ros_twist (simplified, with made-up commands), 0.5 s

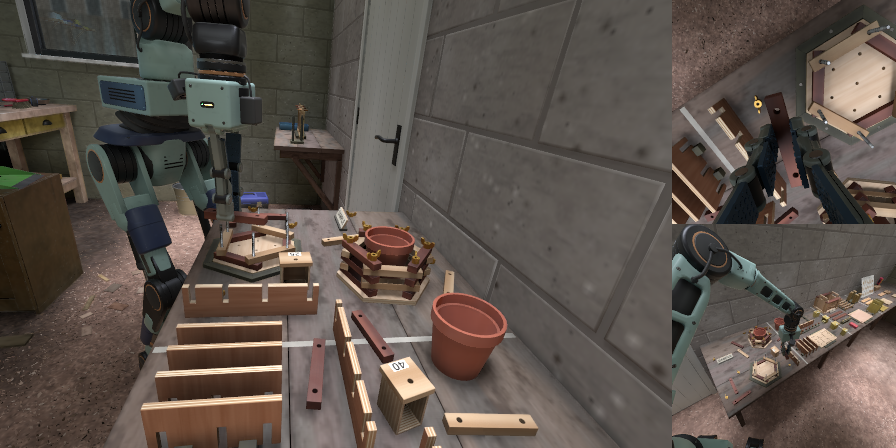R 526 -251 147, 1 0 -100, -39 92 -1, 16. Base. Camera 914 -596 334, -45 81 -38, 85 51 8

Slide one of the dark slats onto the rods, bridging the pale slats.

twist: {linear: {x: -0.078, y: 0.077, z: -0.036}, angular: {x: -0.01, y: 0.00, z: -0.41}}
gripper: {position: 0.009}
cmd_vel: {linear: {x: 0.000, y: 0.000}, angular: {z: 0.000}}
